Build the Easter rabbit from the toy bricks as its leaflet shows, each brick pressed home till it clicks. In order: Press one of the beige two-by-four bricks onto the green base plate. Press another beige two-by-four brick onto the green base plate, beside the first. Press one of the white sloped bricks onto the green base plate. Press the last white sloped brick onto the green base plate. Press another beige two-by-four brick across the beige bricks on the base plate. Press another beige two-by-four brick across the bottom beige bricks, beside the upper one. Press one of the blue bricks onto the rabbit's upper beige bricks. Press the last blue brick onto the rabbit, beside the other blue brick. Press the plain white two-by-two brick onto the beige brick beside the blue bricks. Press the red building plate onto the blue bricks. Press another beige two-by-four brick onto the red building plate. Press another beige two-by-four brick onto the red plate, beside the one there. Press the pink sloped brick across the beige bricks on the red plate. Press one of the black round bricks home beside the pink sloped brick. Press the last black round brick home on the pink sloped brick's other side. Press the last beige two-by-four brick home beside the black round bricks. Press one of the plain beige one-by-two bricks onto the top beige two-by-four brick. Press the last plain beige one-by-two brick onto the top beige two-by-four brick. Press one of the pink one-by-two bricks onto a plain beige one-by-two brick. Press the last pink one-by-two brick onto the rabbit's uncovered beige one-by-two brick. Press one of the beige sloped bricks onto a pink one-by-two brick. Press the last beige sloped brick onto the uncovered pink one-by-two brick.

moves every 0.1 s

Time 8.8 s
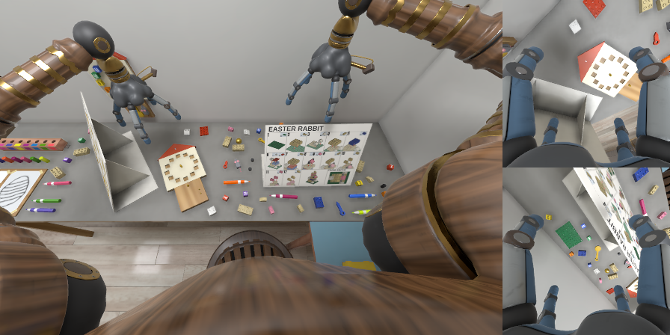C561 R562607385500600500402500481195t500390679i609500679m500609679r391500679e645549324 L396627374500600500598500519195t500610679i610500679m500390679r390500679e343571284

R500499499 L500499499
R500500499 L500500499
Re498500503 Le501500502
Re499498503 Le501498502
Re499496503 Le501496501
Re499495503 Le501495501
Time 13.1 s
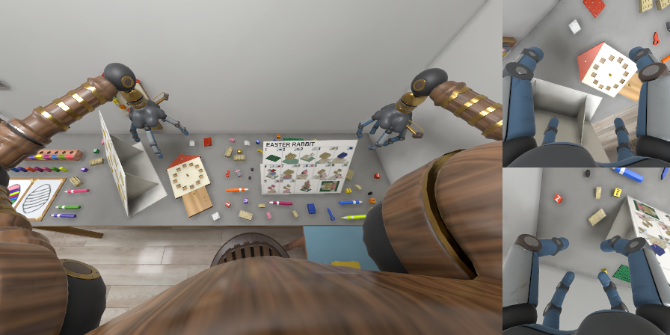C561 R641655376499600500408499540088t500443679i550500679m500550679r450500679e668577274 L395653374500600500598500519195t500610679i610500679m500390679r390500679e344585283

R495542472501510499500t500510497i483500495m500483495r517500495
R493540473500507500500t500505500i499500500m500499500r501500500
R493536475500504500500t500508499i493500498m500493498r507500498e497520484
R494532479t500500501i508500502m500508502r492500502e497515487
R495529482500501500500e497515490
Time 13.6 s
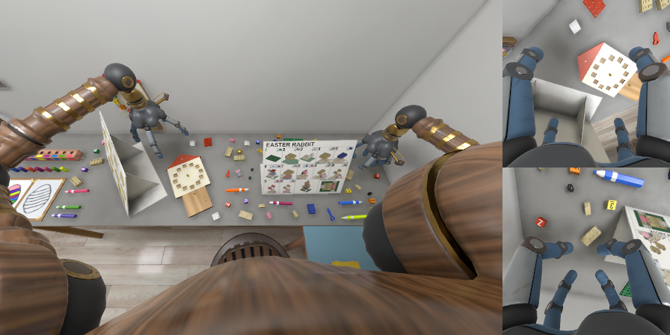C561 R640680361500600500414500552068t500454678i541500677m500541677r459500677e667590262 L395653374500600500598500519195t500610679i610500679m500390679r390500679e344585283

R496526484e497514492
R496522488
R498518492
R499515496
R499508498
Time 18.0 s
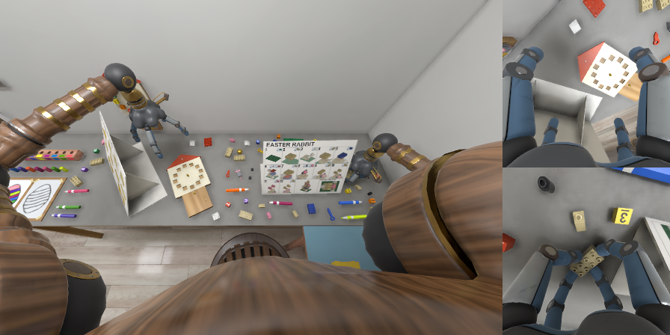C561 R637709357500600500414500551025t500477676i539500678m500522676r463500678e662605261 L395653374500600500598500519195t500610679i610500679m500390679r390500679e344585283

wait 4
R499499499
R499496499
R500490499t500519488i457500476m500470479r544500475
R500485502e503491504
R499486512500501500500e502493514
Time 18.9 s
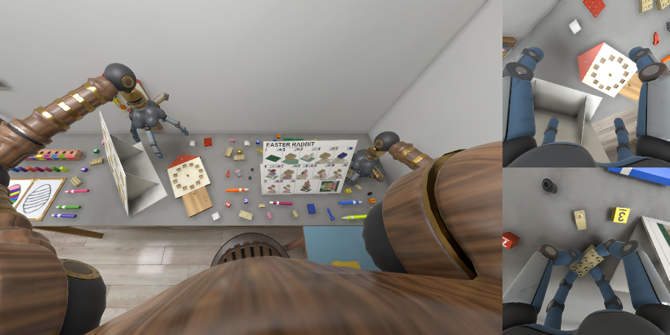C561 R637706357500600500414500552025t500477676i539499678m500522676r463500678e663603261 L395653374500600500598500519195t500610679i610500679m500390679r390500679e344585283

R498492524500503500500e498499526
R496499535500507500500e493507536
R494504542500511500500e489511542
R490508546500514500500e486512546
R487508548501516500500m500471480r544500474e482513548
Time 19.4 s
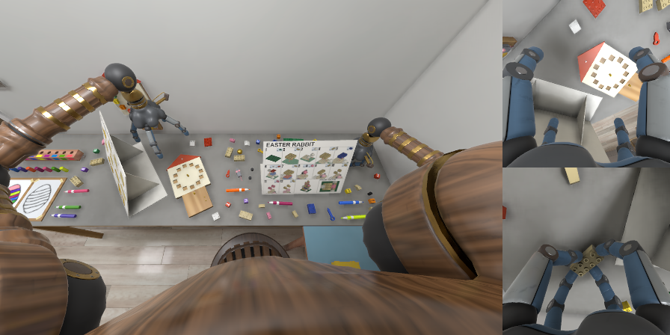C561 R634706377500600499424500565025t500477676i539499678m500522676r463500678e659606280 L395653374500600500598500519195t500610679i610500679m500390679r390500679e344585283

R481505546501517500500e480511547
R473502541501517499500
R463495530501517499500
R455490519501517499500
R452486510501517499500e487505521
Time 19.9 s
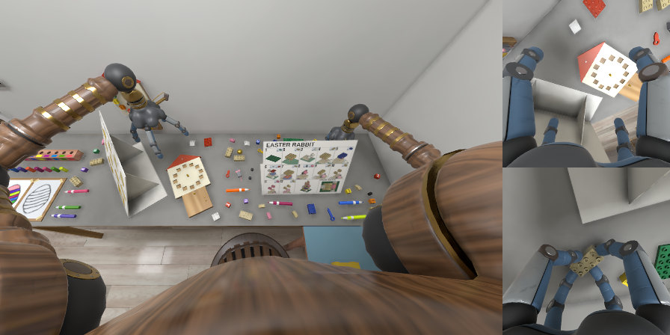C561 R617706397500600499449501586025t500477676i539499678m500522676r463500678e648612300 L396653374500600500598500519195t500610679i610500679m500390679r390500679e344585282

R450485505501517500500t501519489i456501475m501471481e488504519
R449486504500517500500e485507519
R449489506500516500500e481509522
R450491508500516500500e479509524
R452493508500516501500e479508524
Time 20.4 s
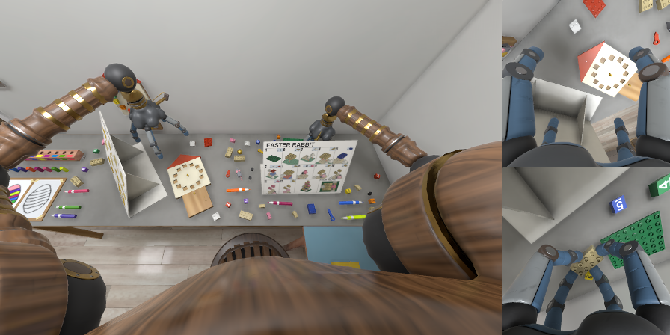C561 R590700401501600500480501598025t500477676i539499678m501522676r463500678e640615310 L396653374500600500598500519195t500610679i610500679m500390679r390500679e344585283

R455495508500515501500
R460495507500513500500t501518489m500472481r545499473
R464497506500509500500
R469499505501506500500
R475503505501504500500e484503514
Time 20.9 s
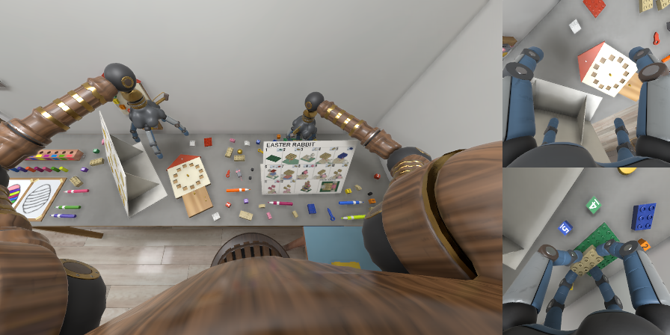C561 R568698404500600499501501600025t500477676i539500678m500522676r463499678e629620320 L396653374500600500598500519195t500610679i610500679m500390679r390500679e344584282

R481506503e487502512
R490510501t501518489i456500474m501472482
R497511500
R500506499
hold
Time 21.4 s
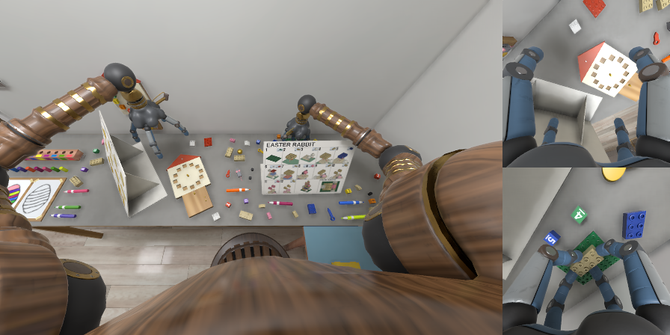C561 R563703405500600500503500600025t500477676i539499678m500522676r463499678e625621322 L396653374500600500598500519195t500610679i610500679m500390679r390500679e344584282

hold
hold
hold
Rt501518490m501473483r546500472
hold
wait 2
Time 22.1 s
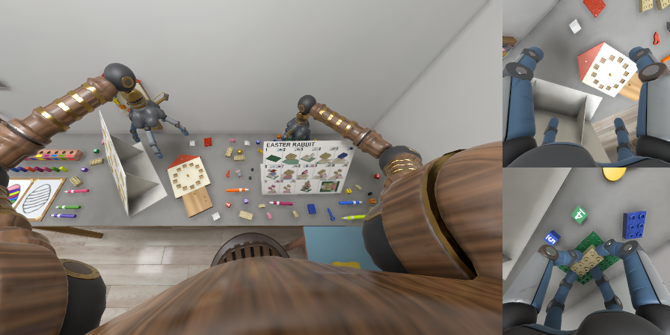C561 R563703405500600500503500600025t500477676i539499678m501522676r463500678e626621322 L396653374500600500598500519195t500610679i610500679m500390679r390500679e344584282

hold
R501500499
hold
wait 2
R499503501499501500500
R498506502498502500500
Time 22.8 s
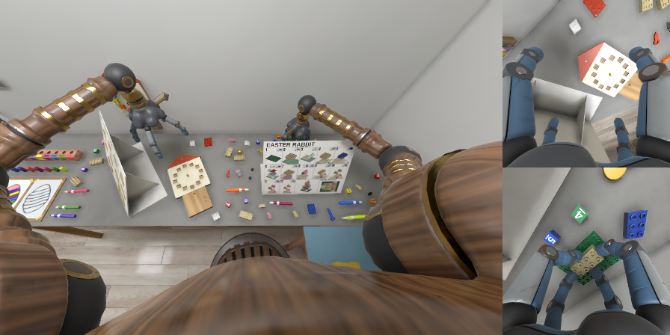C561 R563704406500600499503501600025t500477676i539499678m501522676r463500678e625622323 L396653374500600500598500519195t500610679i610500679m500390679r390500679e344584283

R499506501t501517490i455500473m501474484r546499471
R500504500
R500503499500500500500
R500502499
R500502499
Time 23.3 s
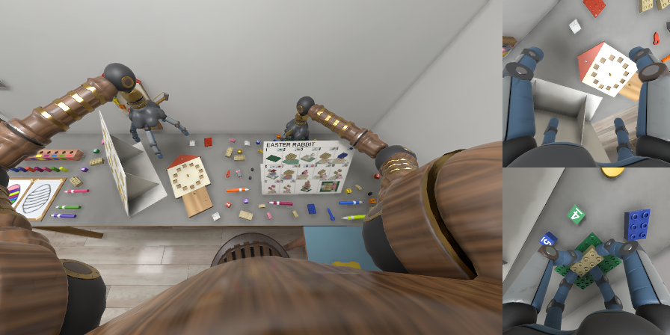C561 R562707406500600497504503600025t500477676i539499678m501522676r463500678e623623324 L396653374500600500598500519195t500610679i610500679m500390679r390500679e344584282

R500503499
R500505499
R500508499t501517490m501475485
R500510499t501517490
R500512499t500521486i457501477m499469477r543501476
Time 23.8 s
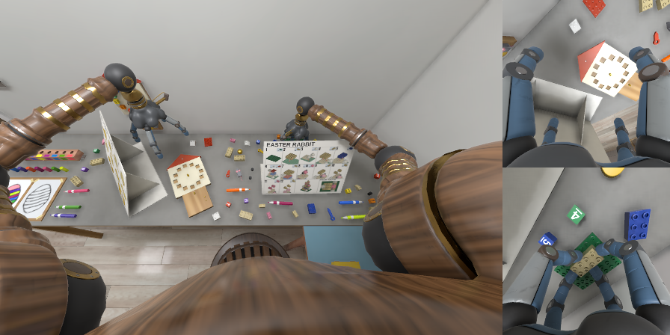C561 R563707407500600498504502600025t500477676i539499678m501522676r463499678e623623324 L396653374500600500598500519195t500610679i610500679m500390679r390500679e344585283

R500514499
R500515499
hold
hold
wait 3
R500508499
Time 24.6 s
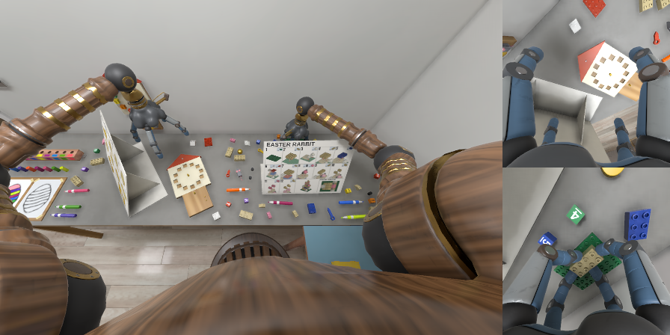C561 R563707408500600498504502600025t500477676i538499678m500521675r463499678e623623325 L396653375500600500598500519195t500610679i610500679m500390679r390500679e345585284

R500502499e500498502
R500499499
R500497498
R500496498
hold
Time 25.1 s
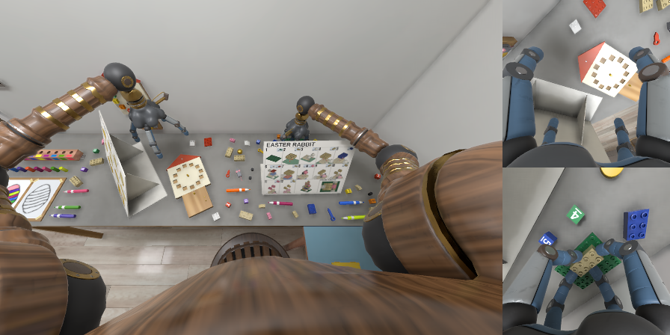C561 R562706406500600498504502600025t500477676i539499678m500521676r463499678e624622324 L396653374500600500598500519195t500610679i610500679m500390679r390500679e344584282

R500498499
R500500500
R500501500
R500502499
R500502499
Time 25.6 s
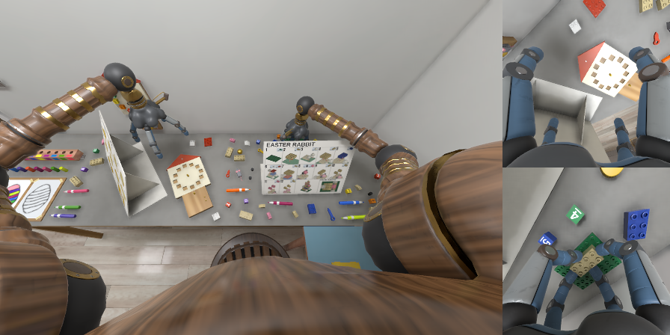C561 R562707406500600497504503600025t500477676i539499678m500521676r463499678e623622324 L396653374500600500598500519195t500610679i610500679m500390679r390500679e344584282

R500503499
R500505499
R500507499
R500510499
R500512499
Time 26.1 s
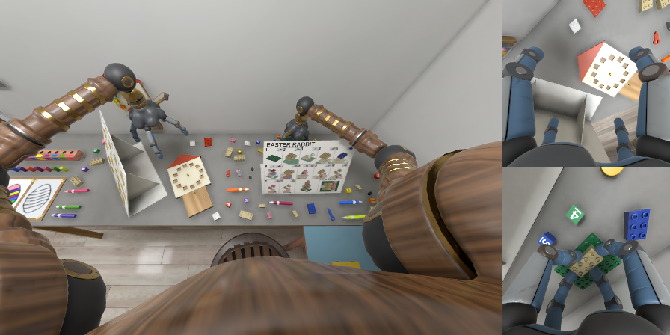C561 R563707407500600498504502600025t500477676i539499678m500521675r463499678e623623325 L396653374500600500598500519195t500610679i610500679m500390679r390500679e344585283

R500513499
R500515499
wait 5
R500515498
R500516498
R500517498
hold
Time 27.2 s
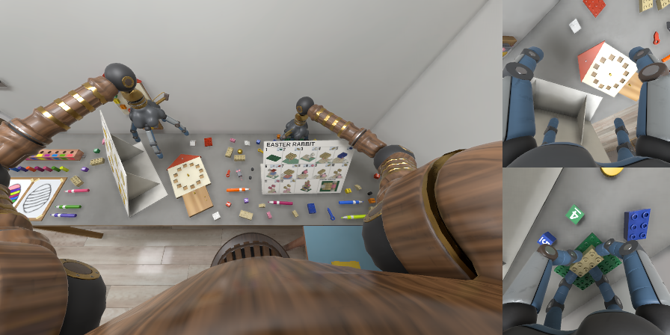C561 R563707408500600498504502600025t500477676i538499678m500521675r463499678e623623326 L396653375500600500598500519195t500610679i610500679m500390679r390500679e345585284

R500518499
hold
R501518498
hold
R500518498
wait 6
R500509498
R500502498
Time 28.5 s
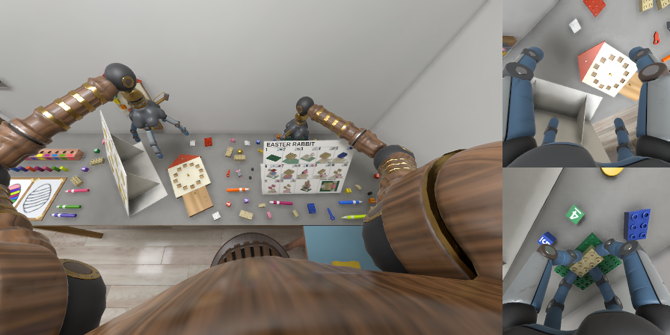C561 R563707408500600498504502600025t500477676i538499678m500521675r463499678e623623325 L396653375500600500598500519195t500610679i610500679m500390679r390500679e345585284

R500499499e500497502
R500497499
R500496498
R500496498
R500498499
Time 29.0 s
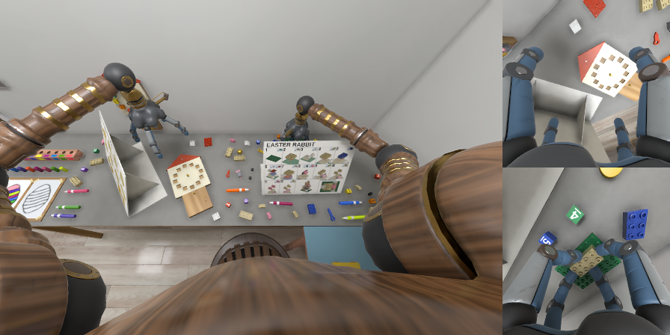C561 R562706406500600498504502600025t500477676i539499678m500521675r463499678e623622324 L396652374500600500598500519195t500610679i610500679m500390679r390500679e344584282

R500501500
R500502500
R500502499
R500502499
R500503499
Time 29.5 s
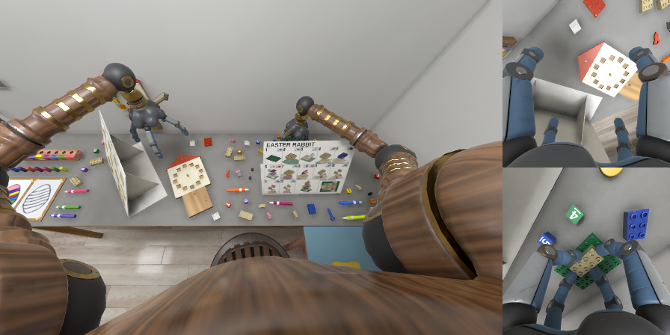C561 R562707407500600498504502600025t500477676i539499678m500521675r463499678e623622324 L396653374500600500598500519195t500610679i610500679m500390679r390500679e344584282

R500504499
R500507499
R500510499
R500512499
R500513499
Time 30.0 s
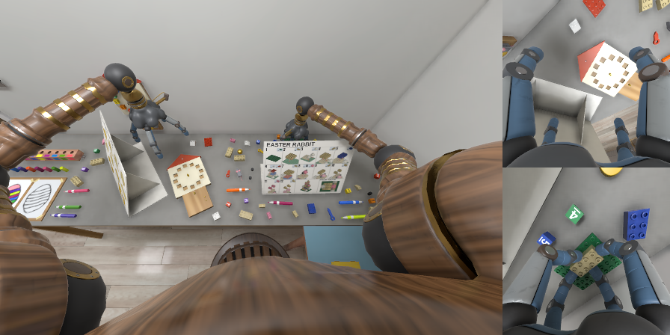C561 R562707408500600498504502600025t500477676i538499678m500521675r463499678e623623325 L396653374500600500598500519195t500610679i610500679m500390679r390500679e345585284

R500515499
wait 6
R500516498
R500517498
hold
R500518499
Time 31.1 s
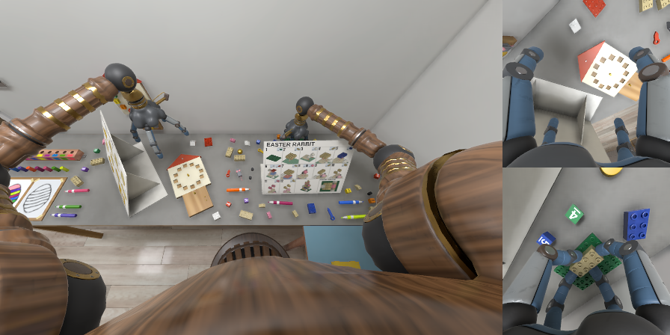C561 R562707408500600498504502600025t500476676i538498677m500521675r463499678e622623326 L396653375500600500598500519195t500610679i610500679m500390679r390500679e345585284

hold
R501518498
hold
R500518499
R499518499
hold
R500518498
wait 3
R500520498
R500521498
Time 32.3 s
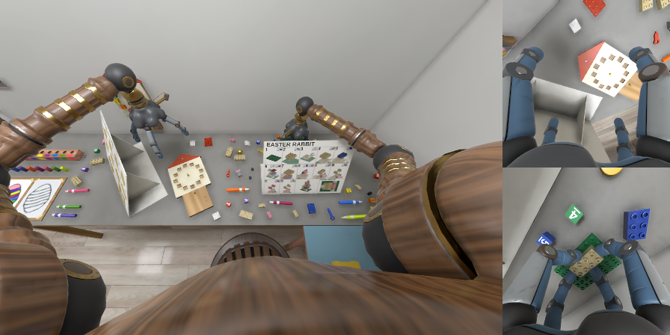C561 R562707408500600498504502600025t500476676i538498677m500521675r463499678e622623326 L396653375500600500598500519195t500610679i610500679m500390679r390500679e345585285

R500522499
R500524499
hold
R500525498
R501525498
hold
R500525498
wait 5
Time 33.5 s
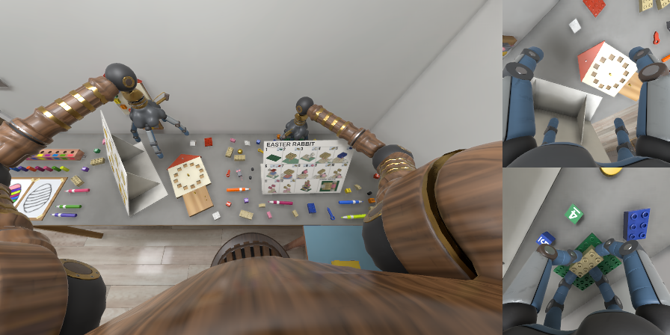C560 R563708409500600498504502600025t500476675i538498677m500520674r463499677e622623327 L396653375500600500598500519195t500610679i610500679m500390679r390500679e345585285

hold
R500512498e499501500
R500502498
R500498498
R500497498
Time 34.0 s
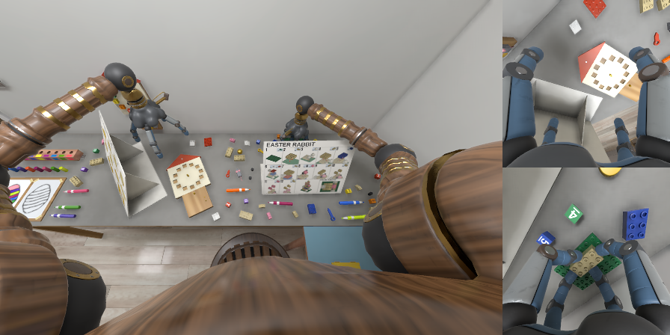C561 R562707407500600497504503600025t500476676i538499678m500521675r463499678e623622324 L396653374500600500598500519195t500610679i610500679m500390679r390500679e344584282

R500496498
R500496498
hold
R500501500
R500502501
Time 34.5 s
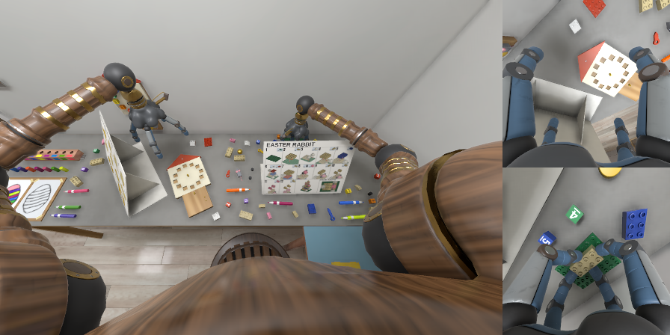C561 R562706407500600498504502600025t500476676i538499678m500521675r463499678e623622324 L396653374500600500598500519195t500610679i610500679m500390679r390500679e344584283

R500503500
R500503499
R500503498
R500504498
R500507499
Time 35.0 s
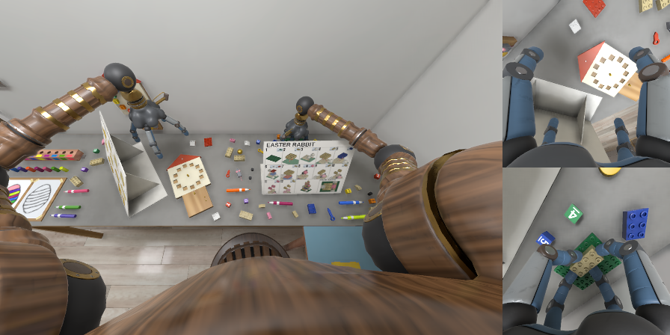C561 R562707407500600498504502600025t500477675i538499678m500521675r463499678e623622324 L396653374500600500598500519195t500610679i610500679m500390679r390500679e344584283

R500509499
R501512499
R501513499
R501514498
hold
hold
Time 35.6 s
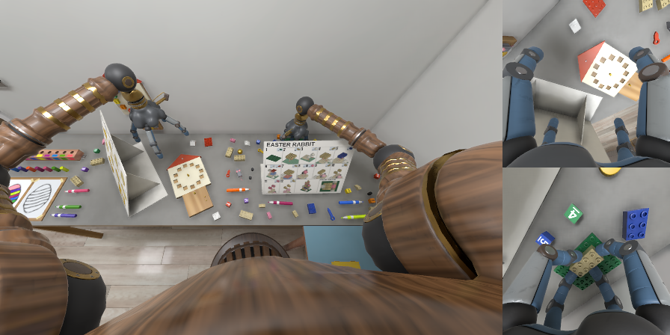C561 R562707408500600498504502600025t500477675i538499678m500521675r463499678e622623326 L396653374500600500598500519195t500610679i610500679m500390679r390500679e345585284

hold
hold
hold
R501516499
hold
R501517498
R501518498
R501519498
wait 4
R500519498
hold
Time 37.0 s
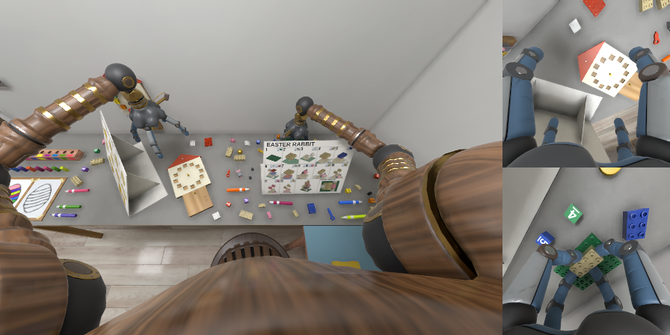C561 R562707409500600498504502600025t500476675i538499677m500521675r463499677e622623326 L396653375500600500598500519195t500610679i610500679m500390679r390500679e345585285

hold
hold
R501519498
hold
hold
R501520498
R501522498
R501523498
R500524498
hold
R501525498
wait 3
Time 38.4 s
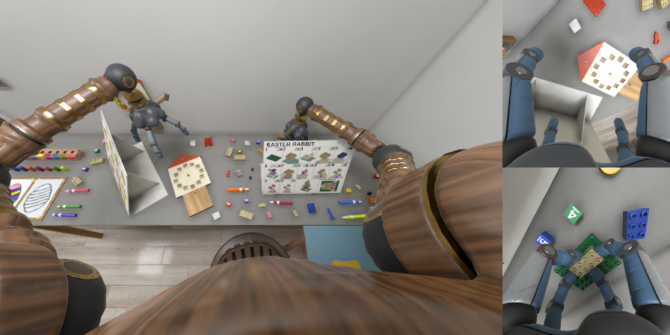C560 R563708409500600498504502600025t500476675i538498677m500520674r463499677e622623327 L396653375500600500598500519195t500610679i610500679m500390679r390500679e345585285

R500525498
hold
hold
Rm500470480
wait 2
R501512498e499502500
R501502498e502498500
R501498498
R500496498
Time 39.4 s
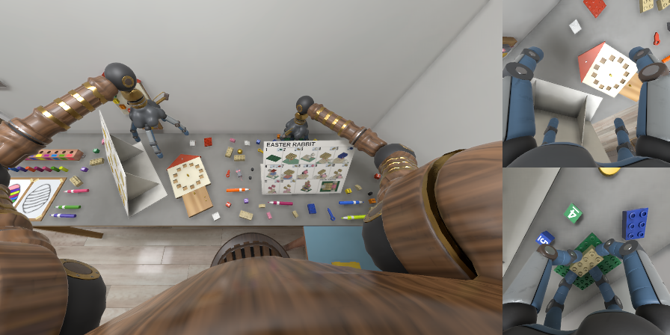C561 R562707407500600497504503600025t500476676i538499678m500521675r463499678e623622325 L396653374500600500598500519195t500610679i610500679m500390679r390500679e344584283

R500494497
R500493498
hold
R500499499
hold
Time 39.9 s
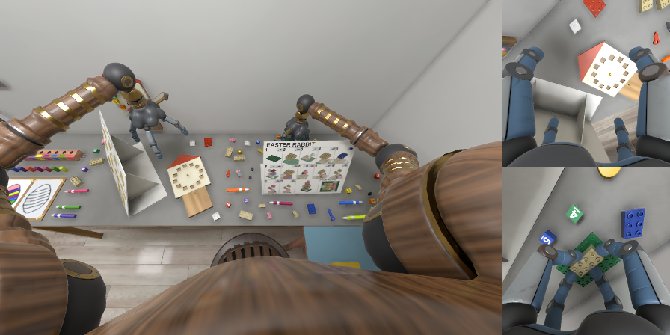C561 R562705407500600498504502600025t500477675i538499678m500521676r463499678e623621325 L396652374500600500598500519195t500610679i610500679m500390679r390500679e344584283

hold
hold
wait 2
Rt500521488m499468478r543500477
R500501499
hold
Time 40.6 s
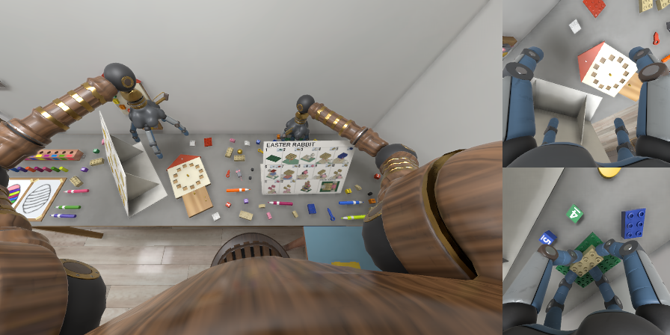C561 R562705407500600498504502600025t500477676i538499678m500521676r462499678e623622324 L396653374500600500598500519195t500610679i610500679m500390679r390500679e344584282

hold
hold
R500501500
R500502501
R500502501
R500502500
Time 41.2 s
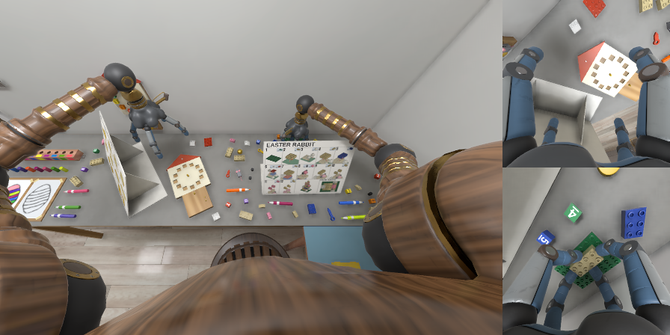C561 R562706408500600497504503600025t500477676i538499678m500521676r462499678e623622325 L396653374500600500598500519195t500610679i610500679m500390679r390500679e344584282

R500502499
hold
R501501499
R501502499
R500503499
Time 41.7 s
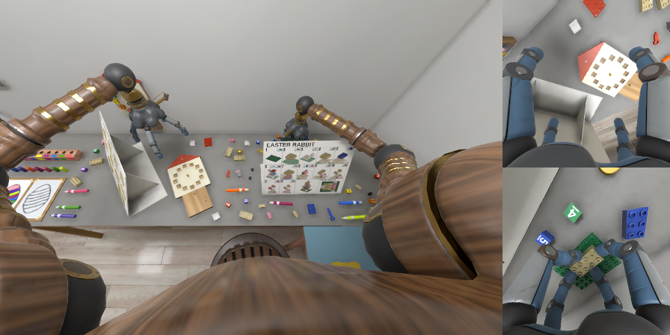C561 R562707408500600498504502600025t500477676i538499678m500521676r462499678e622622325 L396653374500600500598500519195t500610679i610500679m500390679r390500679e344584282

R500504499
R500506499t500521487m500468478r544501476
R500509499
R500511499
R500513499m500469479
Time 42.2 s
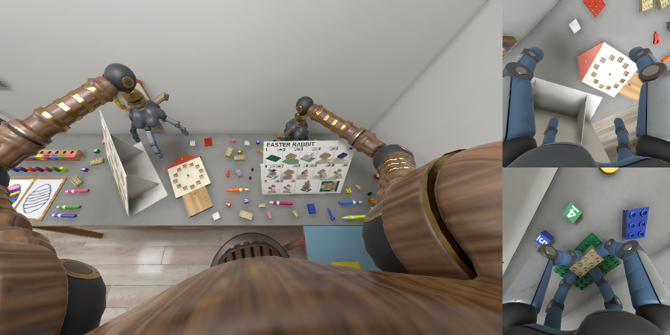C561 R562708409500600498504502600025t500477676i538499678m500521675r462499678e622623326 L396653374500600500598500519195t500610679i610500679m500390679r390500679e344585284

R500515499
R500515498
hold
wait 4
R500516499
R500517499
